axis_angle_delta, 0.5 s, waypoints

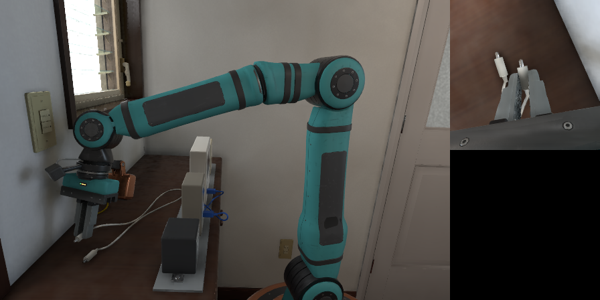R 433 481 47, -7 29 -96, 93 37 5, 11. Camera -122 712 390, 58 -77 -27, -79 -61 4

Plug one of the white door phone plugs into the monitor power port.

position: -0.3 -13.7 6.6; rotation: -0.16 -0.54 0.82 35.7; gripper: 0.0
